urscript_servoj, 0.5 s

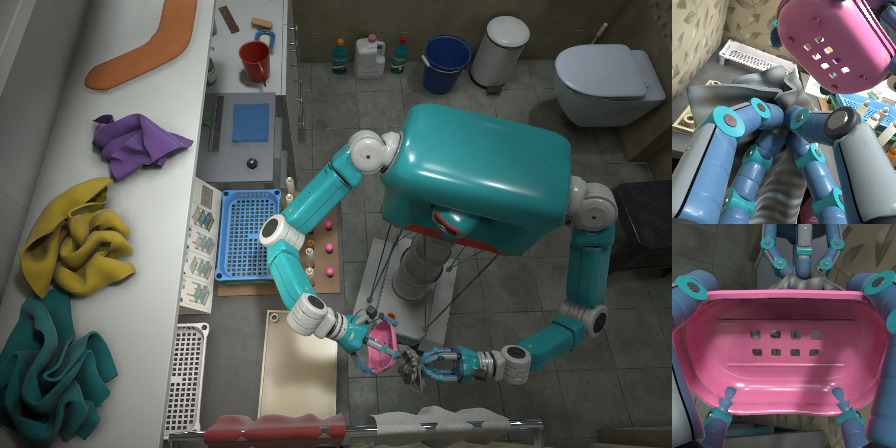R joints 46 40 -20 98 -79 79 -115, 473 -118 282, 0 85 -53, 96 -15 -25, 101, tips 0 -58 122, 55 0 122, 0 56 122, -56 0 122. L joints 33 26 -33 102 -86 33 -70, 480 -13 247, 28 -96 -2, -38 -13 92, 2, tips 0 8 123, 9 0 122, 0 -7 120, -8 0 122. Torso joints 524. Base. Camera 664 -195 1316, -41 -10 -91, -28 96 1
servoj([0.8049, 0.7024, -0.3462, 1.7142, -1.3739, 1.3872, -2.0031]) # right
rq_move(51) # right
set_thumb([0.000, -0.058, 0.122]) # right
set_index([0.055, 0.000, 0.122]) # right
set_middle([0.000, 0.056, 0.122]) # right
set_ring([-0.056, 0.000, 0.122]) # right
servoj([0.5836, 0.4576, -0.5791, 1.7840, -1.5065, 0.5826, -1.2220]) # left
rq_move(251) # left
set_thumb([0.000, 0.008, 0.123]) # left
set_index([0.009, 0.000, 0.122]) # left
set_middle([0.000, -0.007, 0.120]) # left
set_ring([-0.008, 0.000, 0.122]) # left
set_torso([0.524])
set_base([0.000, 0.000, 0.0000])

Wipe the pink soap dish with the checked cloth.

rq_move(82) # right
set_thumb([0.000, -0.039, 0.123]) # right
set_index([0.029, 0.000, 0.121]) # right
set_middle([0.000, 0.029, 0.121]) # right
set_ring([-0.030, 0.000, 0.121]) # right
servoj([0.5841, 0.4573, -0.5798, 1.7859, -1.5086, 0.5820, -1.2198]) # left
rq_move(255) # left
set_thumb([0.000, -0.025, 0.093]) # left
set_index([-0.031, 0.000, 0.079]) # left
set_middle([0.000, 0.031, 0.081]) # left
set_ring([0.031, 0.000, 0.078]) # left
set_base([0.000, 0.000, 0.0005])
